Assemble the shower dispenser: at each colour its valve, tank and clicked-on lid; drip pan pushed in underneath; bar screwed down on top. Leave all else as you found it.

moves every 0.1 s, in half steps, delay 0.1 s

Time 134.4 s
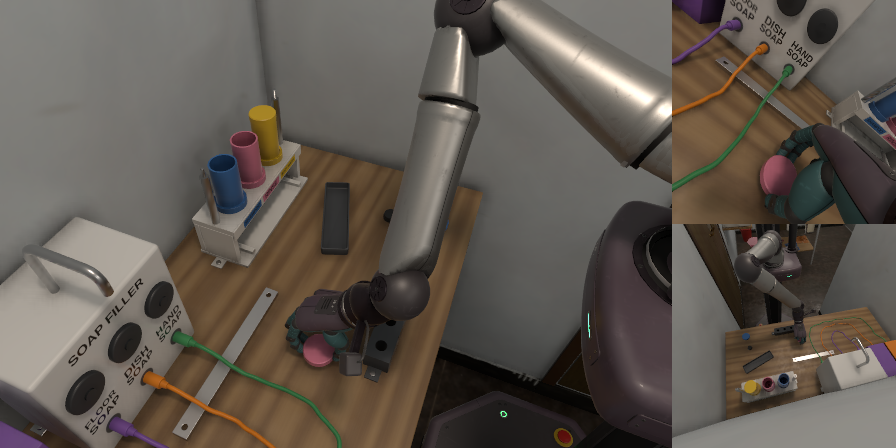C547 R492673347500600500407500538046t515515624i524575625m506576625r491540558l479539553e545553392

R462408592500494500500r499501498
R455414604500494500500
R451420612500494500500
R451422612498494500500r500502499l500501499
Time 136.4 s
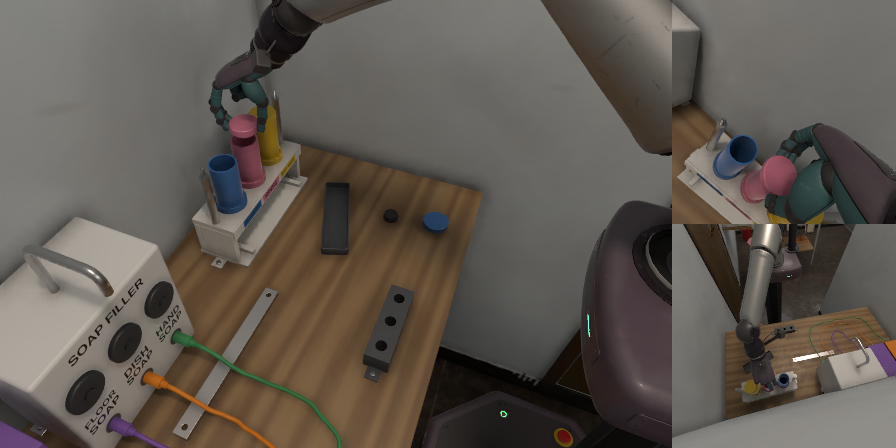C547 R458622427500600499403501523046t515515624i524575625m506576625r490543556l478541551e538528367

R497528514500498502500
hold
R502506500
hold
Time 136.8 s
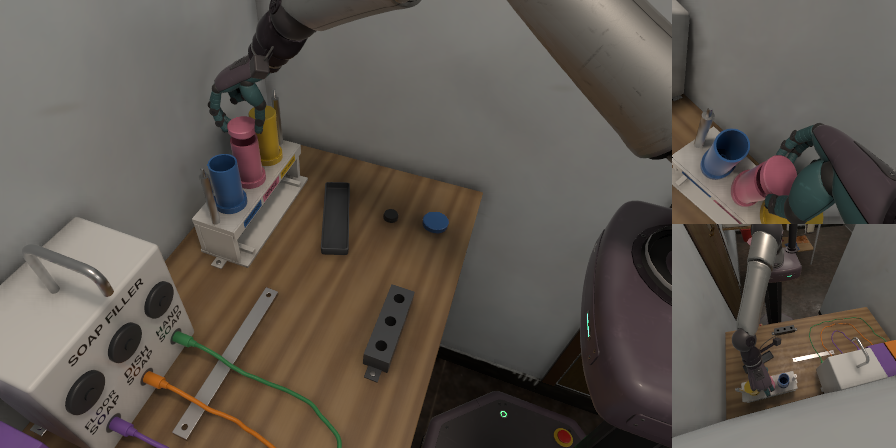C547 R457626431500600500402500522046t515515624i524575625m506576625r490543556l478541551e537533371

hold
hold
R500504498
R500510498
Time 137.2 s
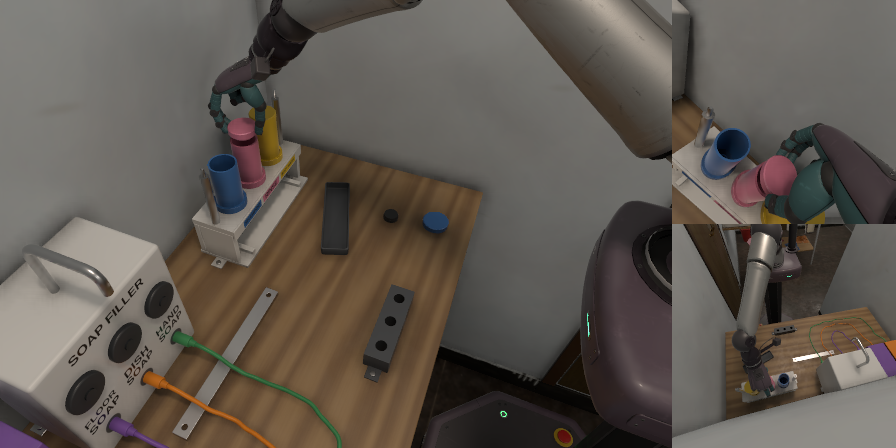C547 R457627431500600500402500522046t515515624i524575625m506576625r490543556l478541551e537533371

R500518498
R500522500
R502522500
R502522499
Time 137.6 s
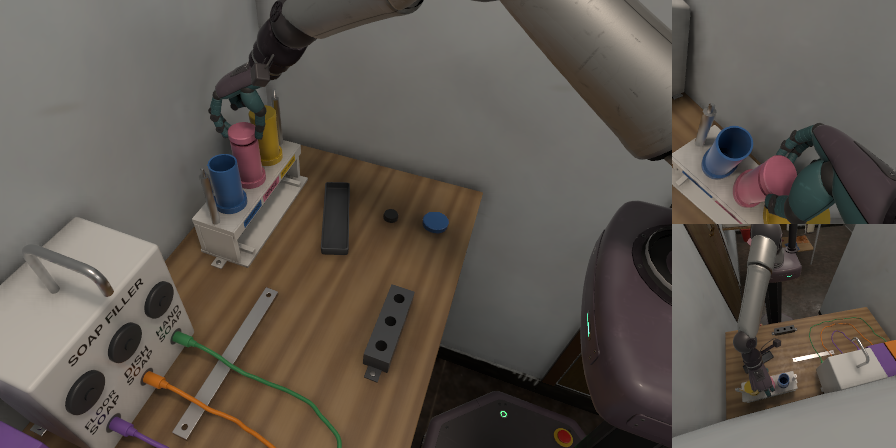C547 R456630431500600499402500522046t515515624i524575625m506576625r490543556l478541551e536535372

R502522499
R502522499
R504528499
R505534497
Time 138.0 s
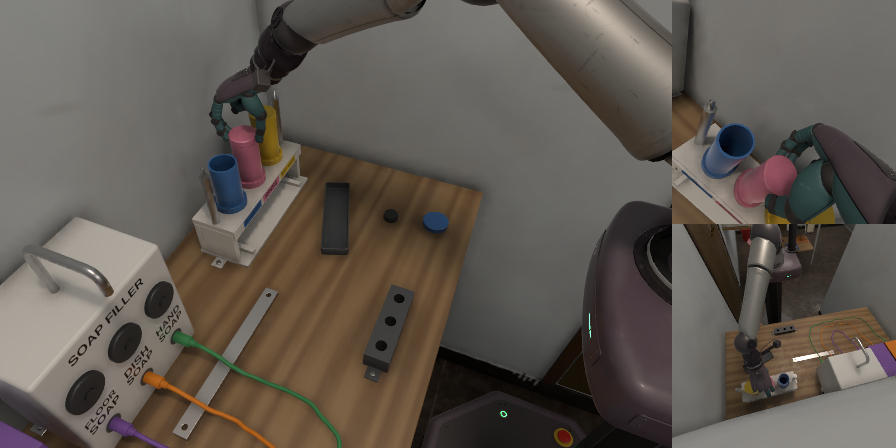C547 R456632431499600500402499522046t515515624i524575625m506576625r490543556l478541551e536536372

R505534497
hold
hold
R504516499t503536490i498482496m500483495
R502504499t501513499i499494499m500494499
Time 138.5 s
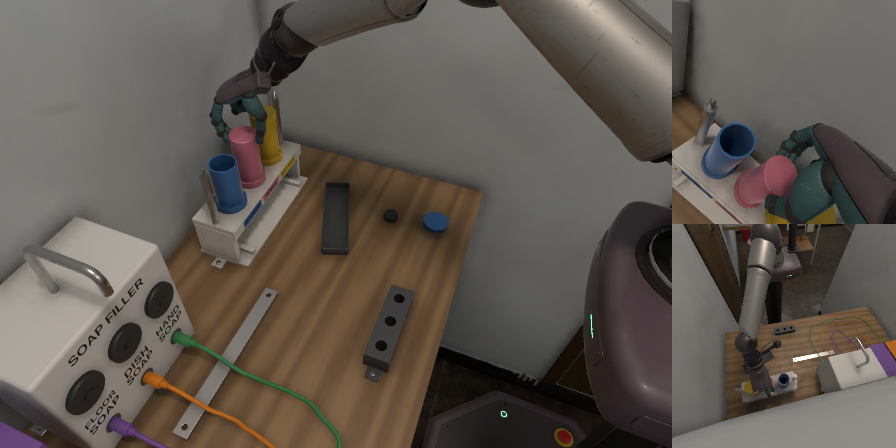C547 R456632431499600500402499522046t515515624i524575625m506575625r490543556l478541551e536536373

R502496499t500499500i500501500m500501500
R502488499t500497500i500503500m500503500
R504472499t500496499i500505500m500505500
R507452497t500486499i499517500m500517500r500498504l500500503
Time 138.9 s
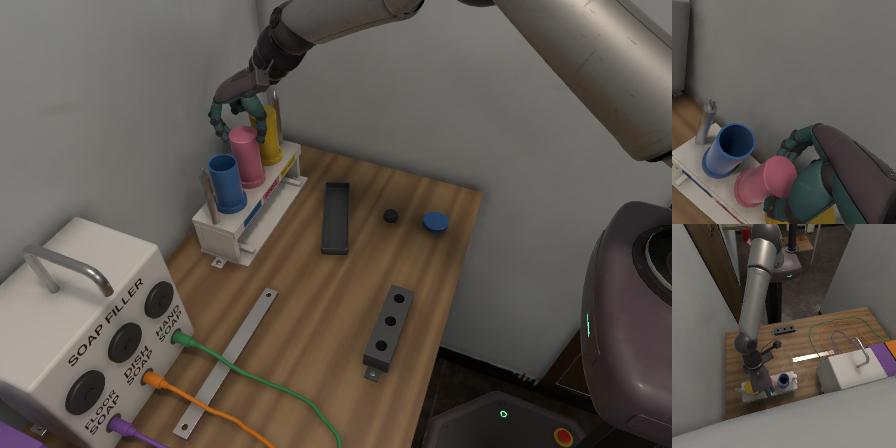C547 R456631431500600499402500522053t515511624i525578625m506579625r490543556l478541551e536535372

R521440497t500487500i499515500m500515500r500499504l500499503
R542440496t500493500i499509500m500508500r500498507l501498506
R575460495m500501500l500499503e538438488
R605484492t500502500r500500503l500500503
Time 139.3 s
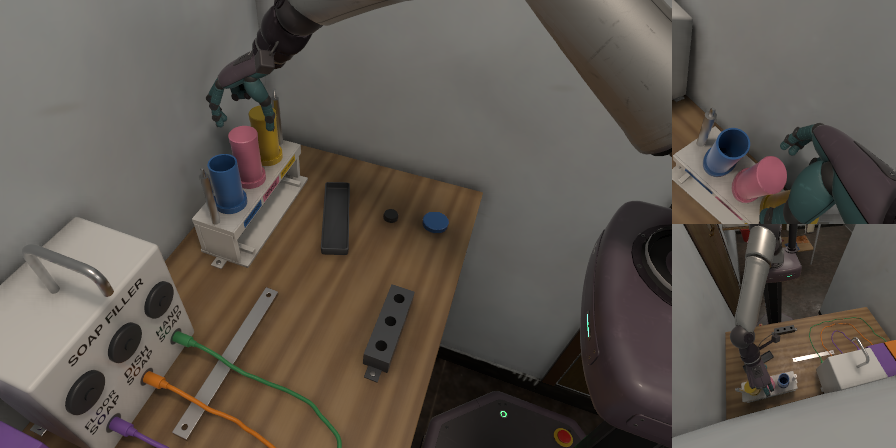C547 R461622430500600500402500522078t515500624i524593626m506592625r490540563l478539556e540527370

R626514491r500500502l500500502
R636536489r500500502
R638550490r500500502l501500502
R639556488
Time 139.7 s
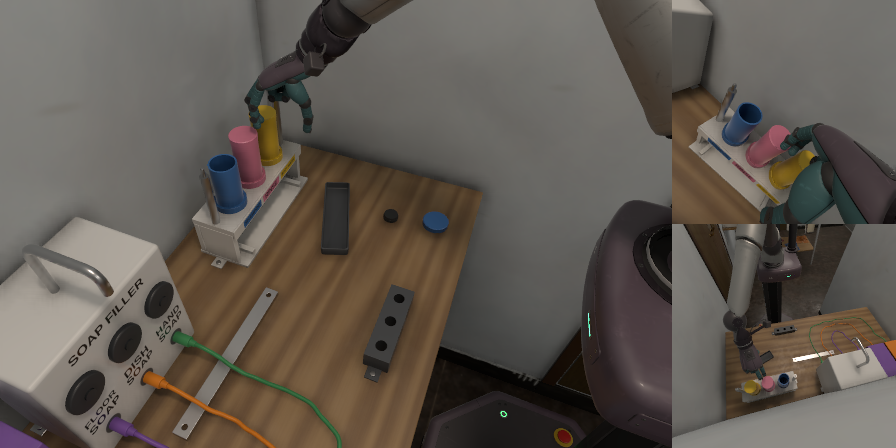C547 R479625429499600500402499522077t515501624i523592626m506592625r490540565l478539558e548520371

R637558487r500500501l500500501
R637558487e575486547
R637558487e577494549
R636558489
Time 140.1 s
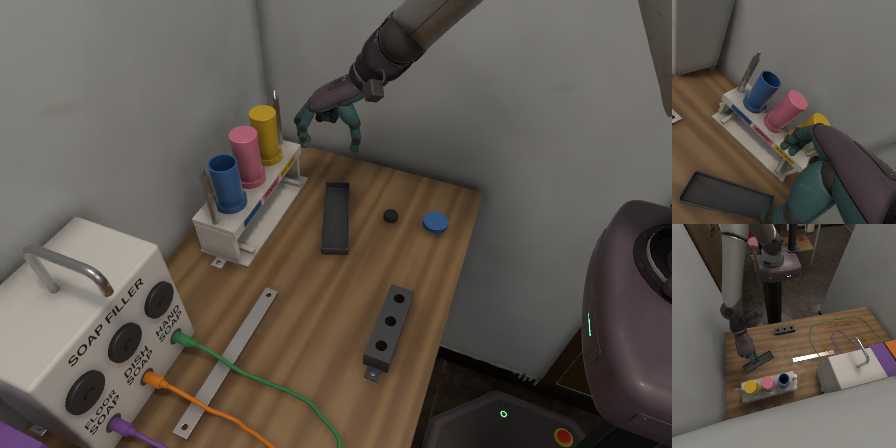C547 R500634427499600500402500522077t515501624i523592626m506592625r490540566l478539559e561516379

R637560487
R639560488
R637562487
R634562489
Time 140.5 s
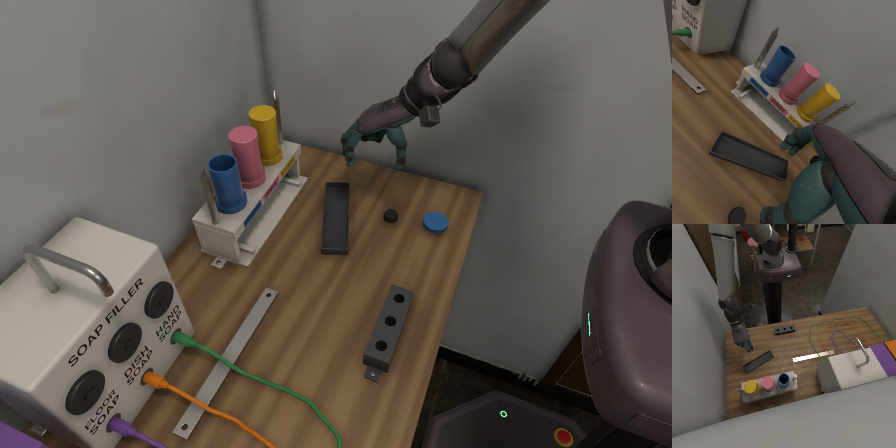C547 R521644424500600500402500522077t515501624i523592626m506592625r490540566l478539559e575516387

R630568488e565530548
R626574489e558540551
R616586488
R601592491
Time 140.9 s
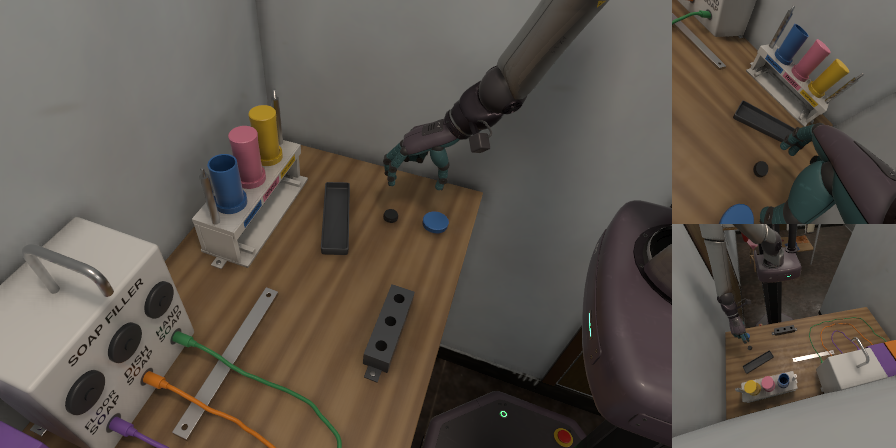C547 R544657422500600500402500522077t515501624i523592626m506592625r490540566l478539559e589522397

R574590493500500498500
R545576494
R522550495
R509526496
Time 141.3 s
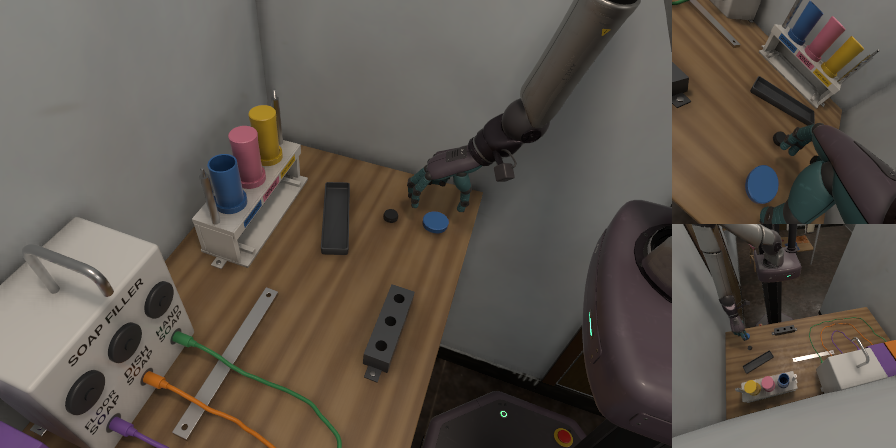C547 R553670421500600499402500522077t515501624i523592626m506592625r490540566l478539559e593532404

hold
hold
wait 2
R500510498t500507501i500496500m500495501
R500522498502500500500
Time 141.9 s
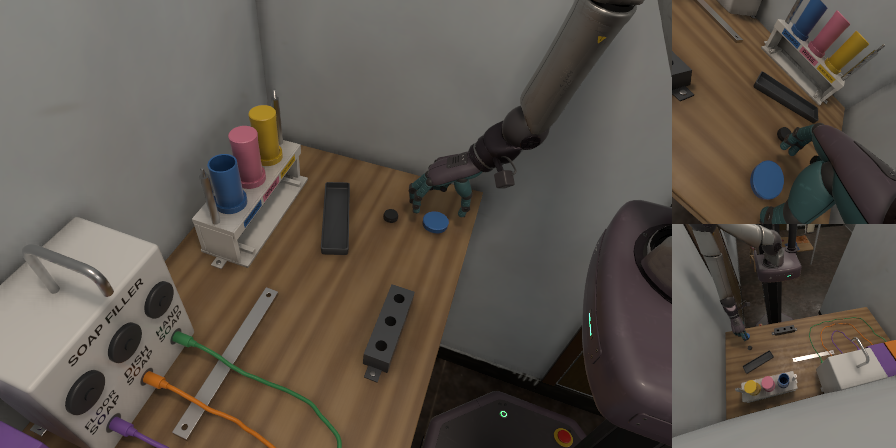C547 R553671421500600500402501522077t515501624i523592626m506592625r490540566l478539559e593533405

R500536498t500506500i500496500m500495500
R500540498t500503500i500496500m500495500
R500538498t500503500i500496500m500495500
R500530498t500504500i500496500m500495500
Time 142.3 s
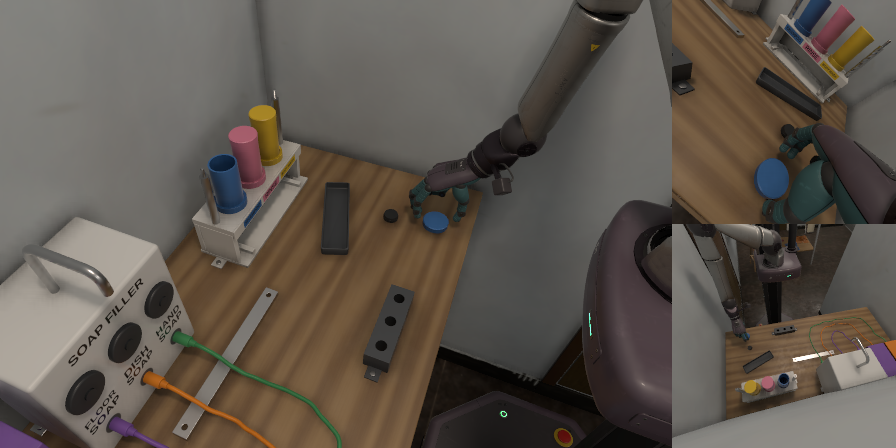C547 R553676421500600500402500522062t515508625i523586626m506585626r490540566l478539559e592539407

R500520498i500496500m500495500
Rt500503500i500496500m500494500
Rt500504500i500495500m500494500
Rt500504500i500495500m500494500
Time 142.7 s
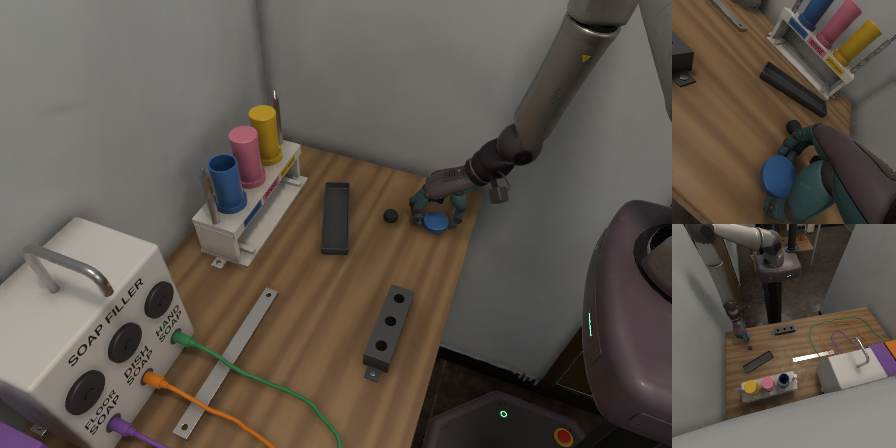C547 R553680421500600500402500522053t515512625i523581626m506578626r490540566l478539559e592541409

Rt500499500i500495500m500500499
R502500499i500495500m500500499
Ri500495500
Rt501510499i500497499m500495499
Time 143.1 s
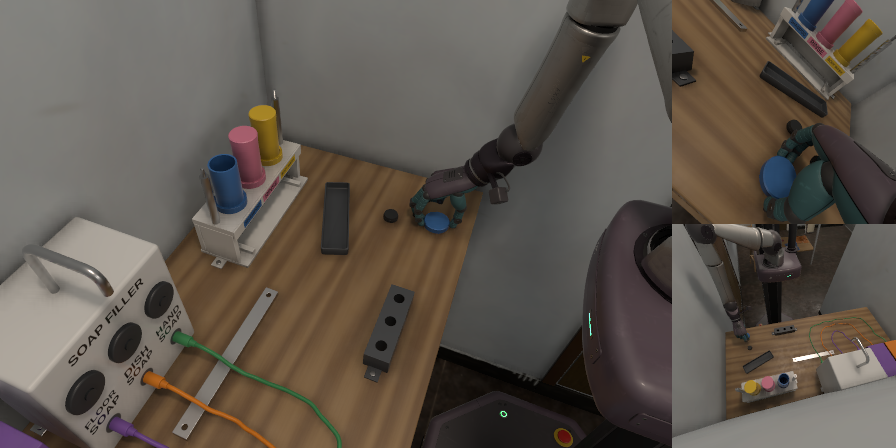C547 R553680421500600500402500522051t515511625i523576626m506578625r490540566l478539559e592541409

Rt502529495i499489498m500487497r500500497l501500498
Rt504543487i498481495m499480494
R500496498t504545485i498478494m499479492r500500497l501500497
R499480498t504545485i498476494m499476492r500500497
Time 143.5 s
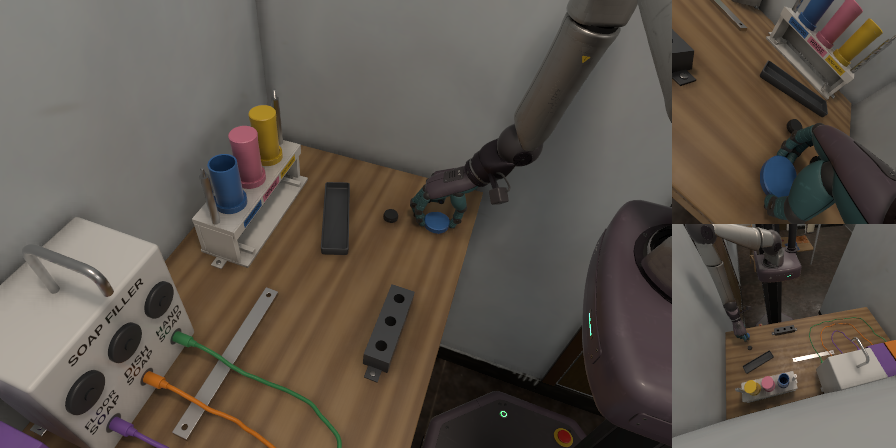C547 R553680421500600500402500522046t516515624i524575625m506576625r490540564l479540558e592542409

R490460498r500500497l500500498
R464440496t503545484r500500497l500500498
R434428491t503543486i498479495m500479493r500500497l500501498
R404424488t502535490i498483496m501483494l500501498e464442461
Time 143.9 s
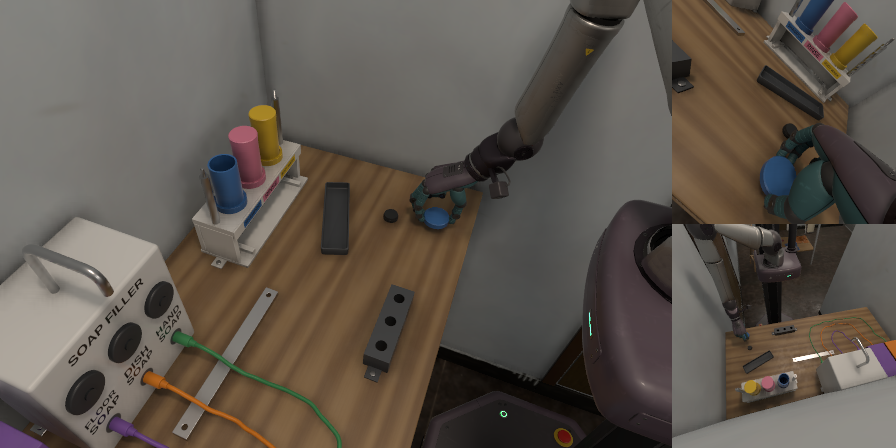C547 R551674421500600500402500522046t515515625i524574625m505575625r490540560l479540555e590535405

R382424484t502533491i498484496m500483495r500501497l500501498
R372426484m500483495l500501498
R368426485t502534491l500501498
R368428483r499501499
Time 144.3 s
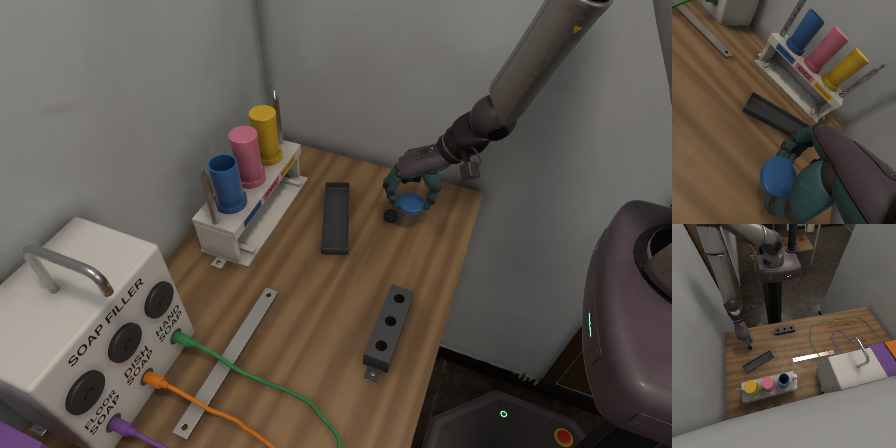C547 R532662420501600500402500522046t515514624i524575625m506575625r490541557l478541552e583527399

R368428483500500502500
R368428485
R368426485t503534491r500501499
R366426485
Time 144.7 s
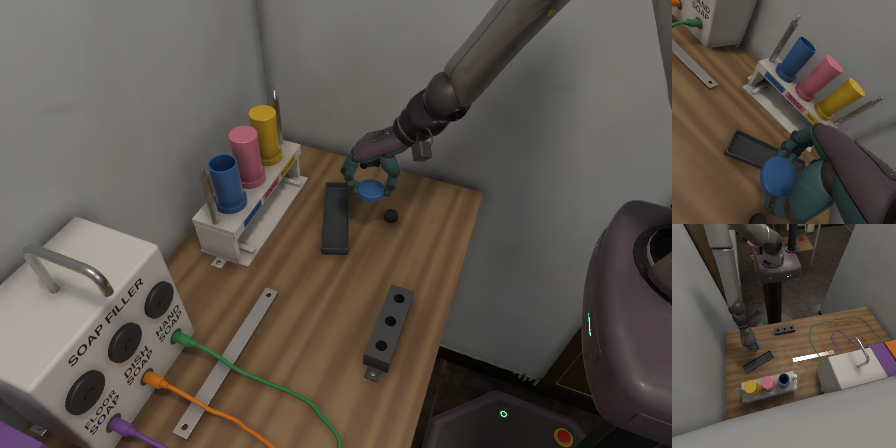C547 R511651418500600500402500522046t515514624i524575625m507575625r490542556l478542551e574522392

R366426485
R366428483
R366426483
R366426483
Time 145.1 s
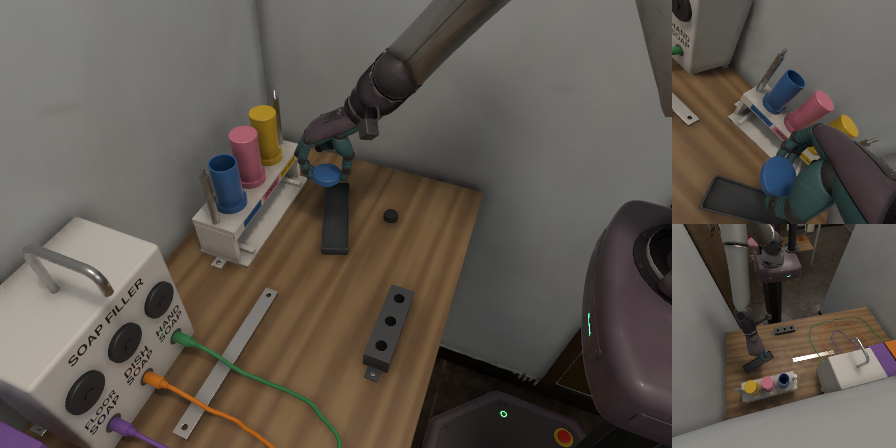C547 R490640417500600500402500521046t515514624i524575625m507575625r490543556l478542551e557518378

R368426485
R368428485
R368432483
R377446483e425542435
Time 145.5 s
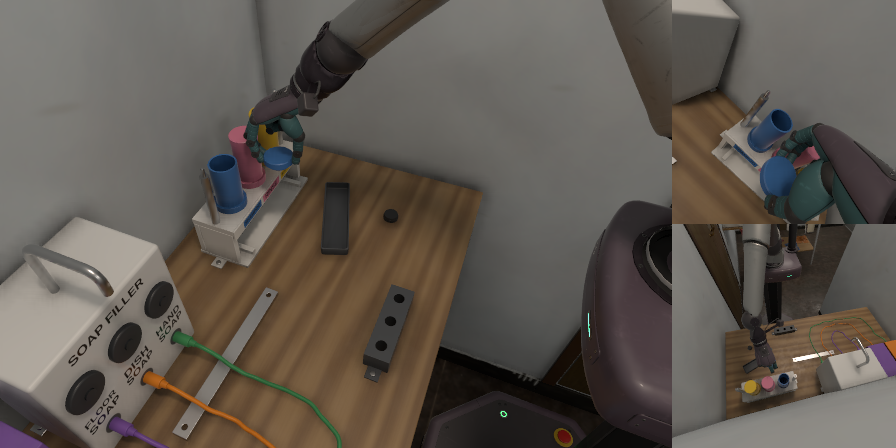C547 R469629415500600500402500521046t515514624i524575625m507575625r490543556l478542551e544520365

R388464486
R418494489
R446516493
R474522496
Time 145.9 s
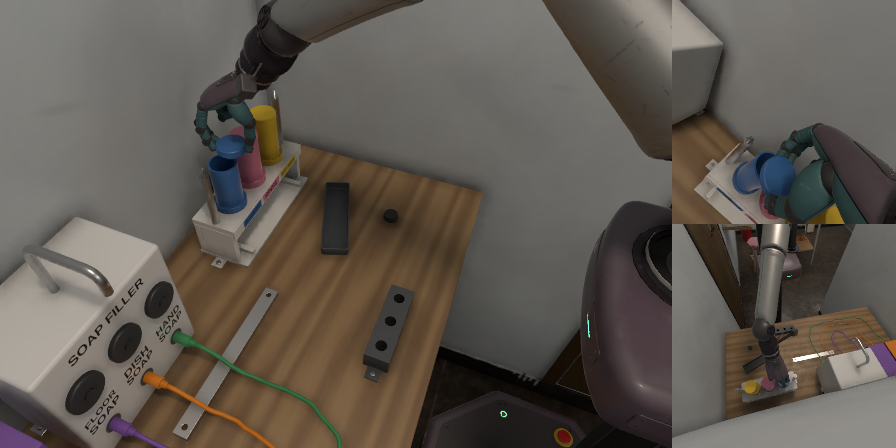C547 R452624413500600500402500522046t515514624i524575625m507575625r490543556l478542551e534527359

R490514500
hold
hold
hold
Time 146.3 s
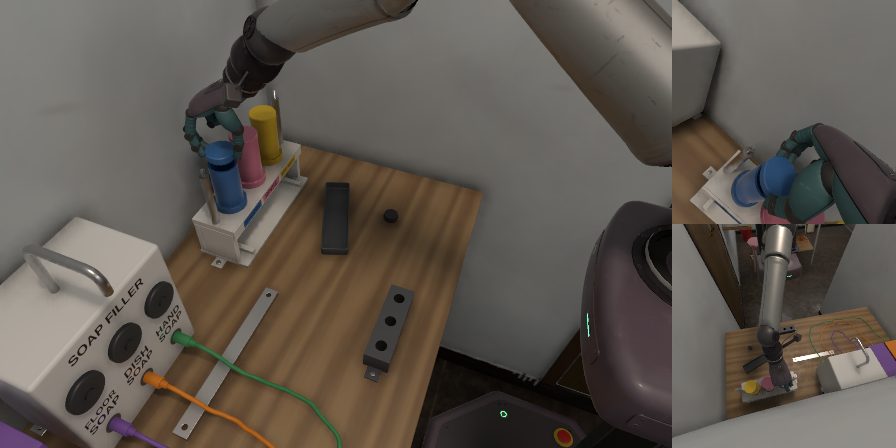C547 R449627413500600500402500522046t515514624i524575625m507575625r490543556l478542551e533529360

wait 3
R504498501
hold
hold
R502504500
R500510500
R500518500
R502522499
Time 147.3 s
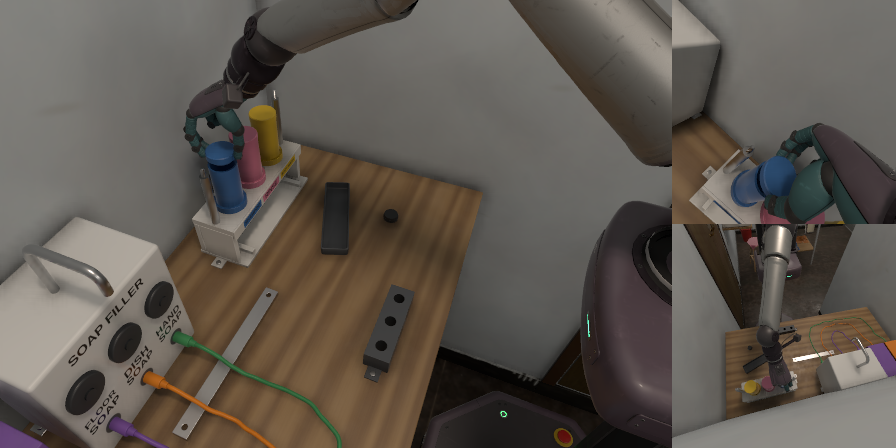C547 R449628413500600500402500522046t515514624i524575625m507575625r490543556l478542551e533530360

R502524499
R504524499
R502522500t504534491m499483494r500501500
R504522501
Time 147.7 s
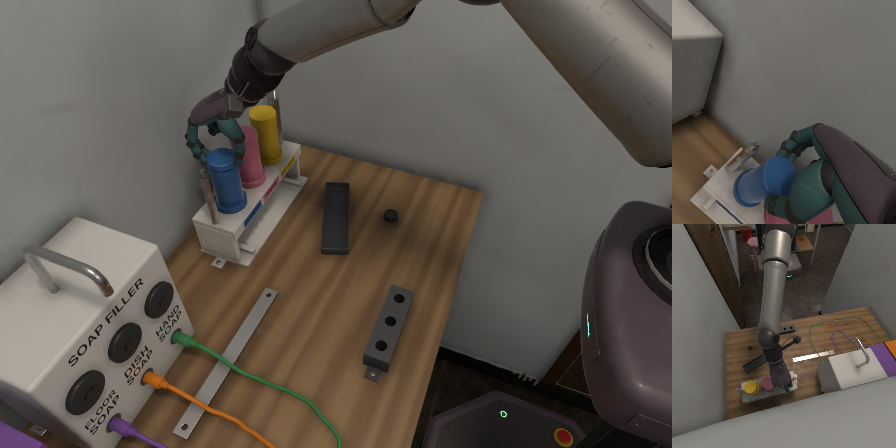C547 R449631413500600500402500522046t515514624i524575625m507575625r490543556l478542551e533531362

R504528499t504538489i497482496m499481493
R504532499t505543486i497480495m500480493
R506532499t505547483i498478494m500478492
Rt504547484m499478493
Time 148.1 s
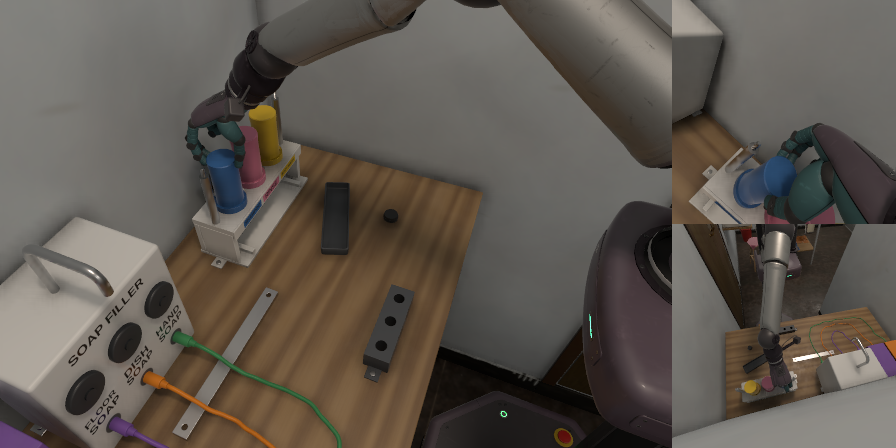C547 R449632413499600501402499522046t516514624i523574625m506574624r490543556l478542551e532532362

hold
hold
R504516499t501525495i499489498m500489497
R504502501t501500500i500500501m501500500
R504494501t500498500i500502500m501502500
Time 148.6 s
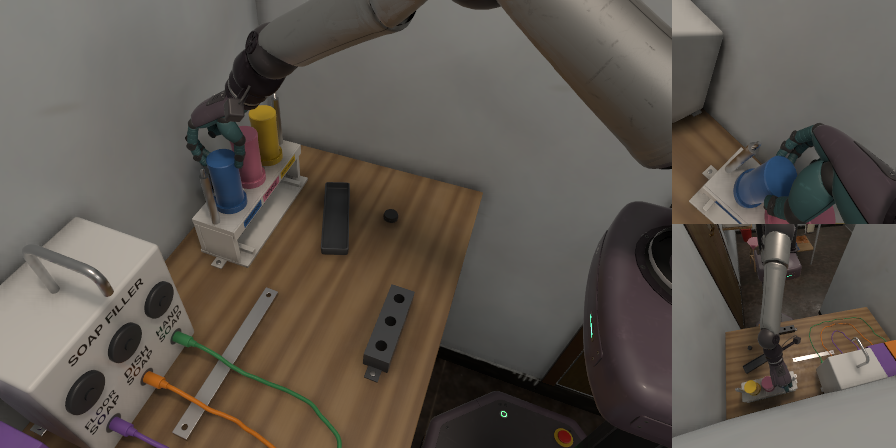C547 R449632413499600500402499522047t516513624i524574625m506575624r490543556l478542551e532532362

R504486501t500497500i500504500m500504500
R506468499t500493500i500509500m500509501r500499502l500499501
R510452500501498502500t499495500r500500504l501497503
R528448505501498504500t499499500r500499505l501498505
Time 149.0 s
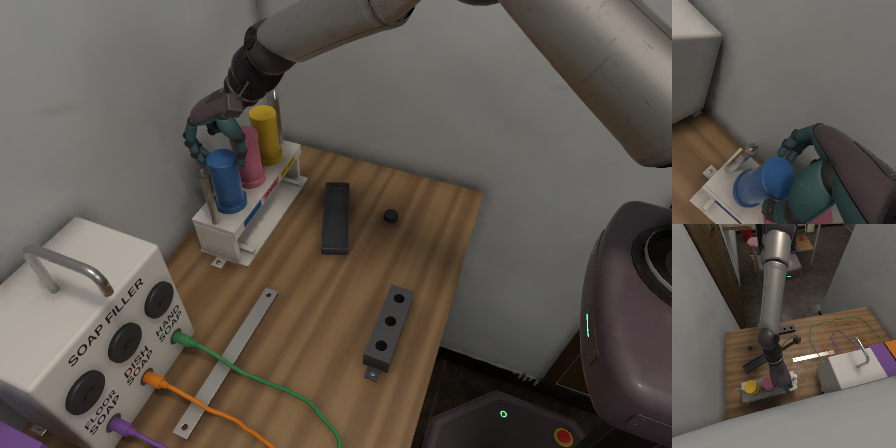C547 R449629413500600500402500522062t516506624i524583626m506583625r490543558l478540552e533530361

R549456512500496508500t499502500m500501500r500497505l500499503
R583476522501494513500r500497504l500500502e566444542
R611500526501492515500t500502500r500498503l500500502e589446568
R632520531500492516500r500500502
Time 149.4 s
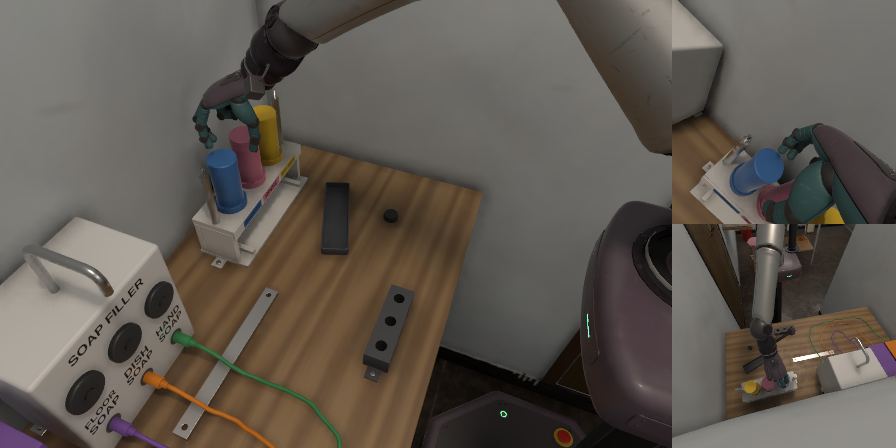C547 R459624416494600501402494519061t515508624i524584626m506584625r490540564l478539556e543521366

R641534531502490517500r500500502l501500502
R641540531502490517500
R639546529502490517500r500501501l500500502e623504605
R635556528502490517500e613520597
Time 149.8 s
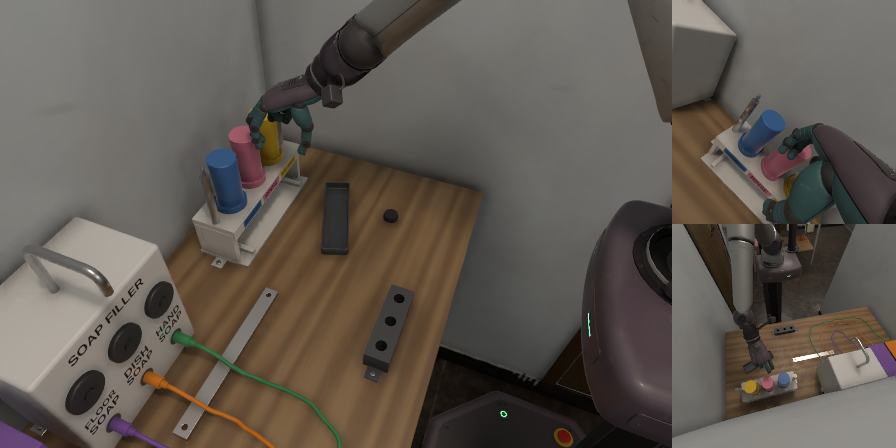C547 R481630420485599501402485514061t515509624i524584626m506584625r490540566l479539558e563518383

R629568528502490517500l500500501e598536589
R617584526502490519500e583556585
R604596522502490519500
R582610517502490519500
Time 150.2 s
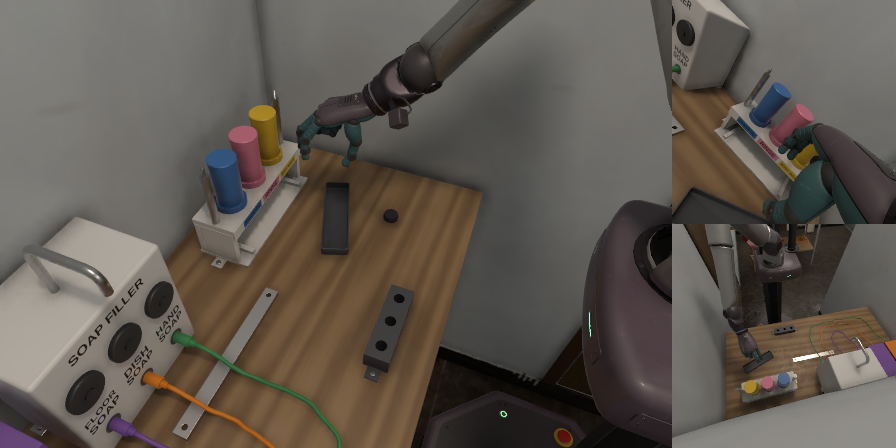C547 R500642424475597501403475509061t515509624i524584626m506584625r490541566l479539559e578525396

R565618513504490517500
R541608508503492513500
R526588504502494511500
R513556499
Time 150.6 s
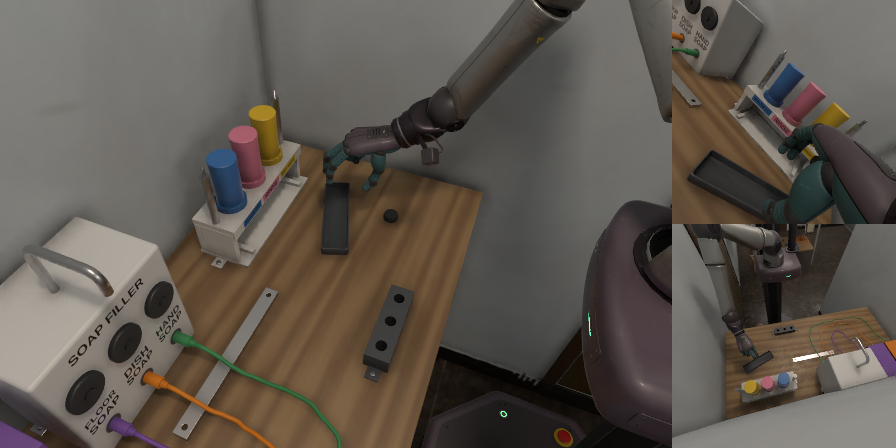C547 R507659426468595501405468504061t515509624i524584626m506584625r490541566l479539559e583541407

R507528497501498504500
R503510497
hold
hold
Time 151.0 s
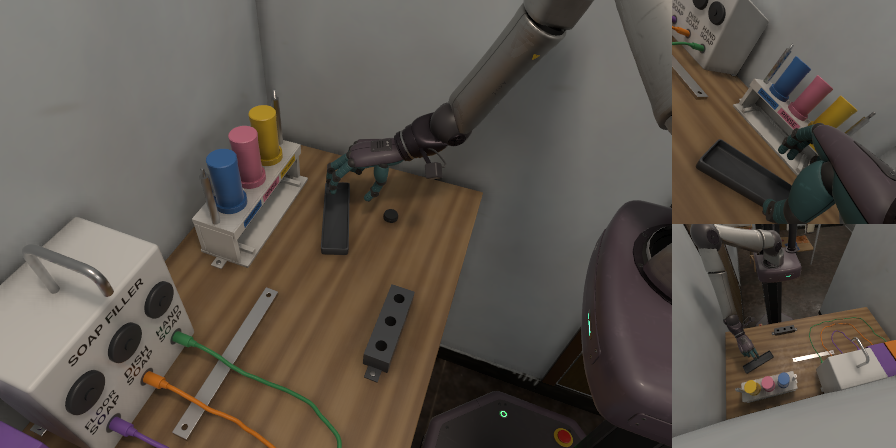C547 R508663426466594501406466503061t515509624i524584626m506584625r490541566l479539559e583545408

hold
hold
hold
R500498498
R499498498
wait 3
R502508499t500506500i499495500m500495500
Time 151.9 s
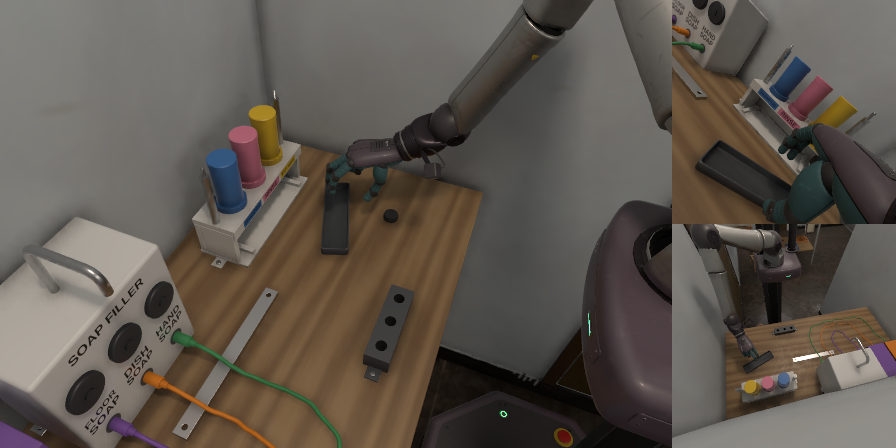C547 R508663426466594501406466503061t515509624i524584626m506584625r490541566l479539559e583545408

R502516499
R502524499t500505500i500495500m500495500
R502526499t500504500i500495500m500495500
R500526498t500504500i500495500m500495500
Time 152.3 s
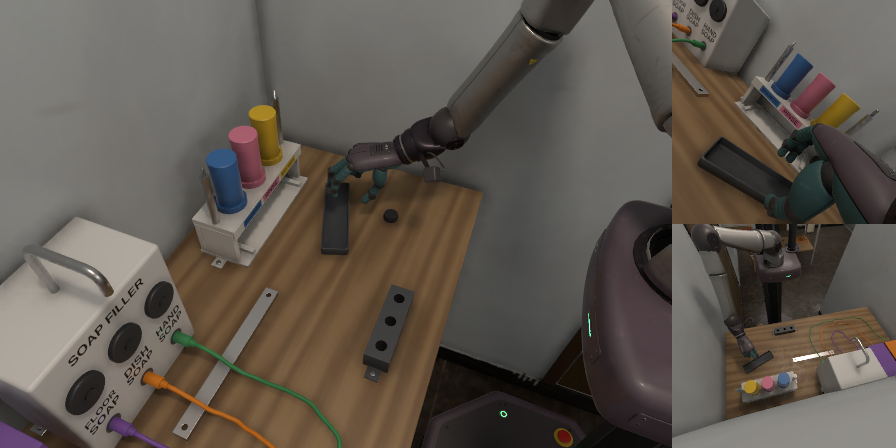C547 R508666426466594501406466503048t515515624i524578626m506578625r490541566l479539559e583547409

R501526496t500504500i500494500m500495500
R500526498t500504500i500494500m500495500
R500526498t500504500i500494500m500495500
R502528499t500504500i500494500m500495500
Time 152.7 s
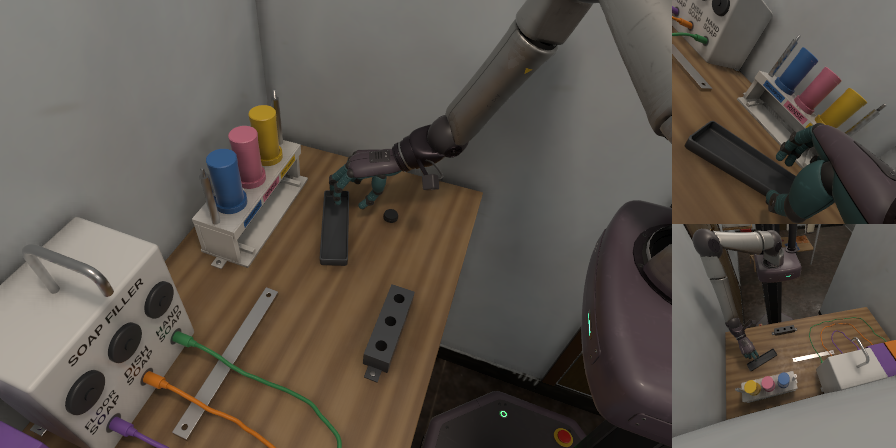C547 R508671426466594501406466503036t515520624i524570626m506571625r490541566l479539559e583551411

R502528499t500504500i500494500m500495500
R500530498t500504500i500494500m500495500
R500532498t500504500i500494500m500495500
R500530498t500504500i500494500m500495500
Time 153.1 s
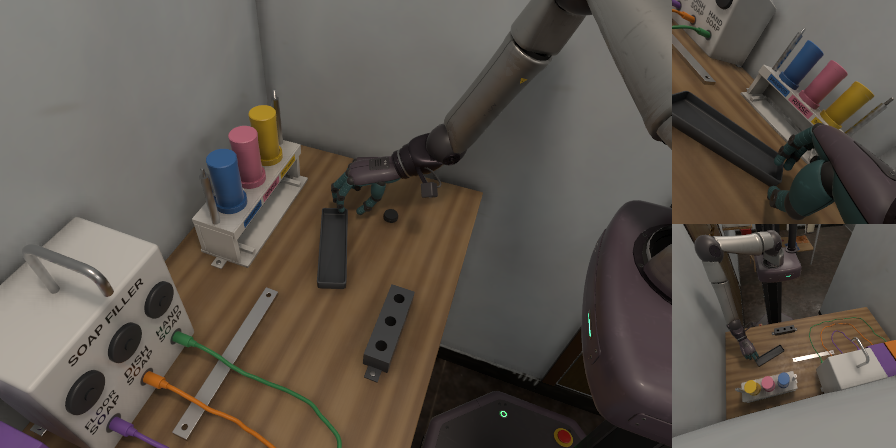C547 R508676426466594501406466503024t515525624i524563626m506565625r490541566l479539559e582556412

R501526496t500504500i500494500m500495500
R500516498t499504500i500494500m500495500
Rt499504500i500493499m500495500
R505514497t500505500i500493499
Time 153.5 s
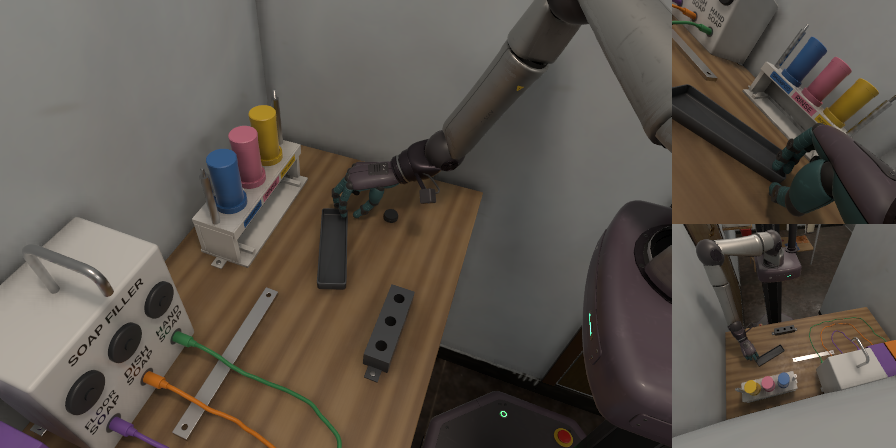C547 R507677426465594502407465503014t515530624i524555626m506561625r490541566l479539559e582558412

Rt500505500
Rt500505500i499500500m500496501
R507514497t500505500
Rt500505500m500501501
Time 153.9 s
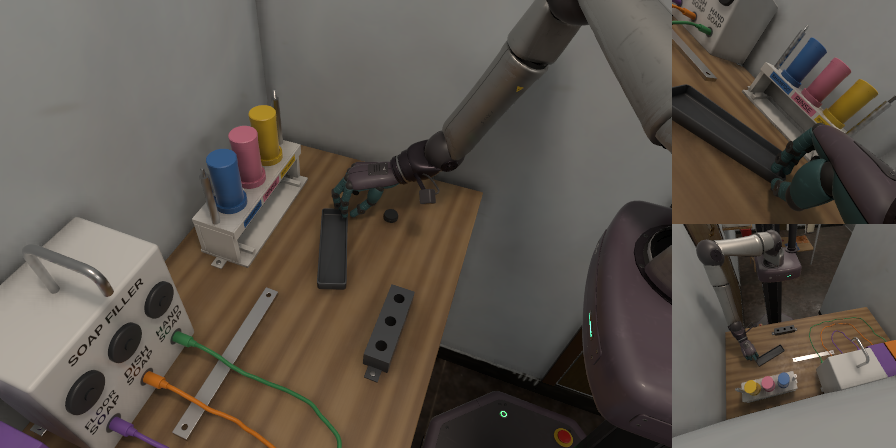C547 R507677426464593502407464503007t515536624i524554626m506560625r490541566l479539559e582558412

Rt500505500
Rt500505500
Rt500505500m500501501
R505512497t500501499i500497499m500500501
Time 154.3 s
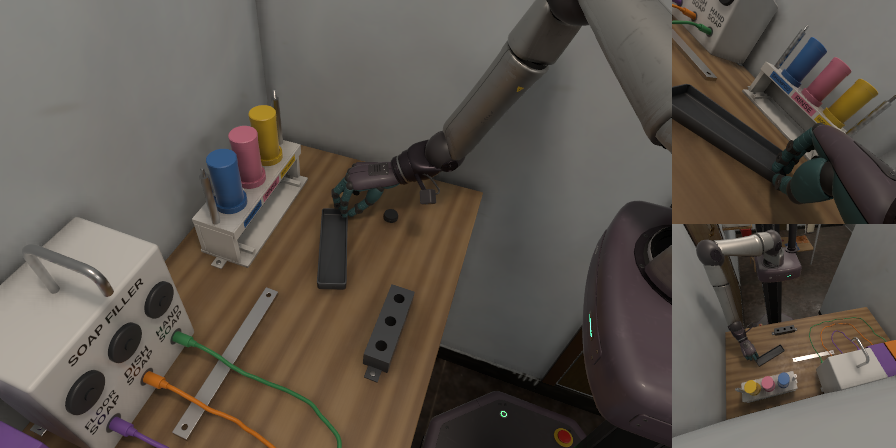C547 R507677426464593502407464503003t515541625i523555626m506562625r490541566l479539559e582559412

R505502497t500496499i500501499m500501500
R505490497t500490500i500507500m500503501
R505474497t500487501i500512500m500505501
R503454497t500489501i500510500m500505501
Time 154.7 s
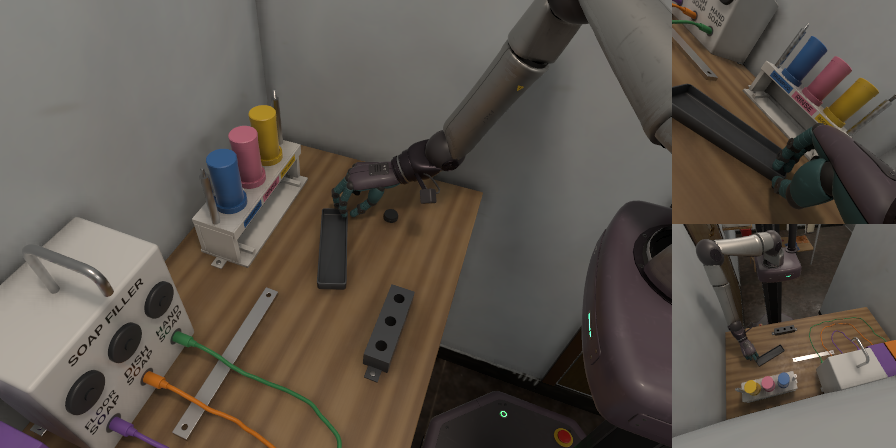C547 R508677426466594501406466503016t515532625i524562626m507565625r490541566l479539559e582557412

R500428498t500494500m500503500
R500406498m500501500
R500388498
R502376499
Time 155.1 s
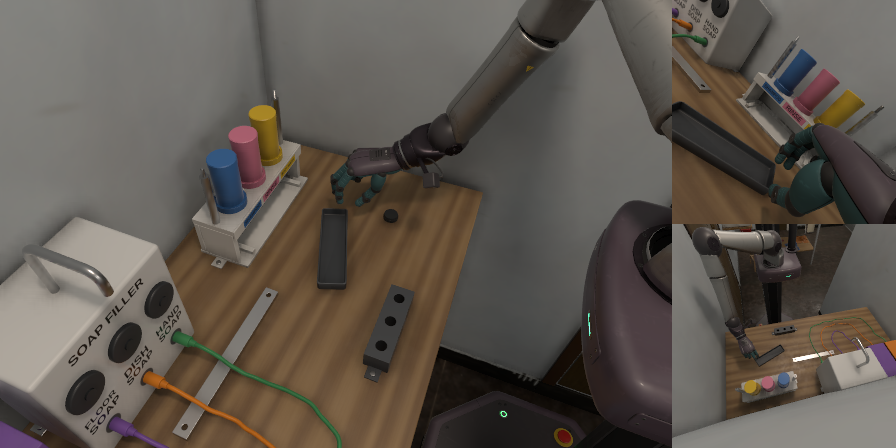C547 R508664426466594501406466503026t515527625i524567626m507568625r490541566l479539559e584545409

R502374499
R502378499
R501398496
R501420496
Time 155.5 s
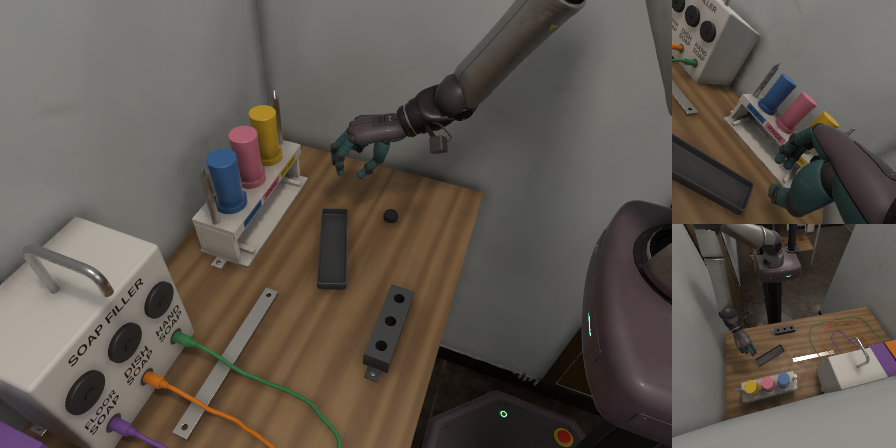C547 R508645426466594501406466503026t515526625i524567626m507568625r490541566l479539559e586529401

R501450496
R500474498
hold
hold
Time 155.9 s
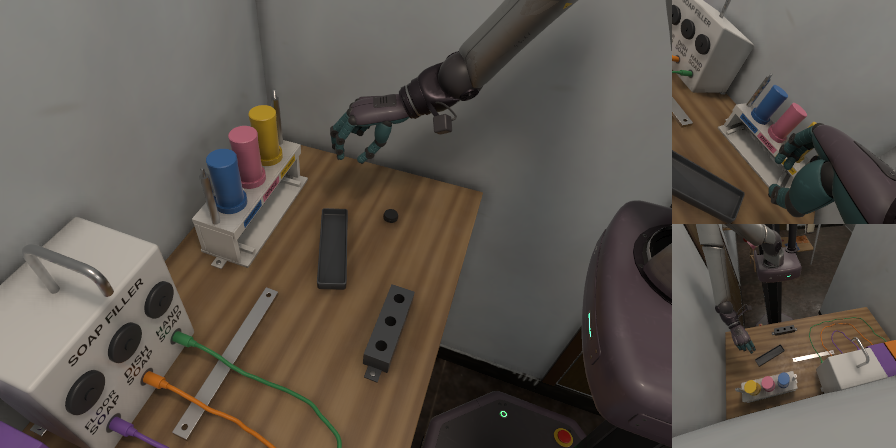C547 R508639426466594501406466503026t515526625i524567626m507568625r490541566l479539559e586525398

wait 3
R505502495499500498500
R508510492497500493500
R514518485496500489500
R521528480493498484500e496502501
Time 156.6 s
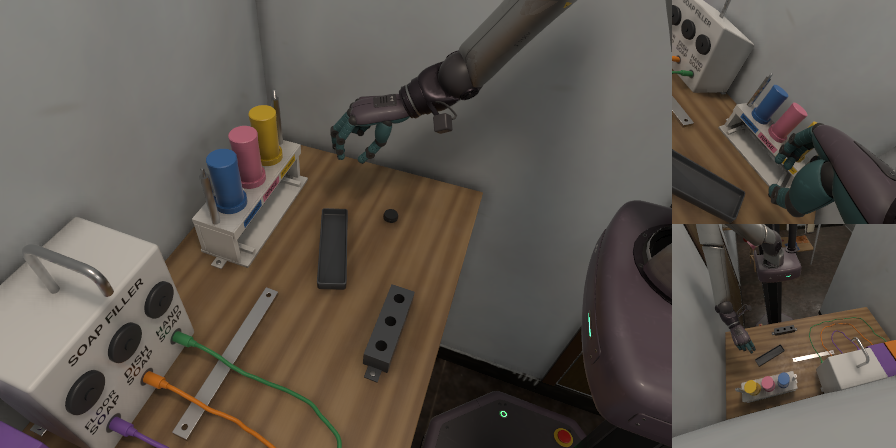C547 R508640425468595500405468503026t515526625i524567626m507568625r490541566l479539559e585525398

R530536476492498480500e497504503
R537542474490498473500e499506504
R545550474491498467500e497506503
R551554475492500463500e495506503
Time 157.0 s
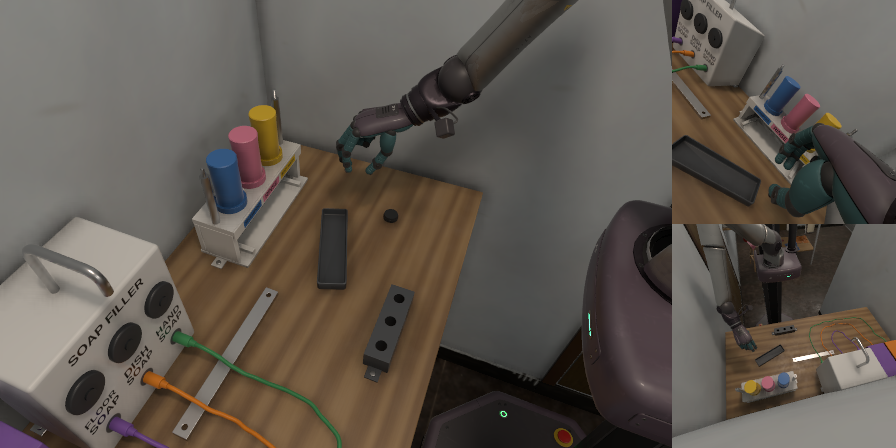C547 R512645422477597496403477504026t515526625i524567626m507568625r490541566l479539559e585525398

R559558477495502462500e493508504
R564558482498504458500e491508504
R568558491502506457500e491508504
R568554500508508459500e489508504
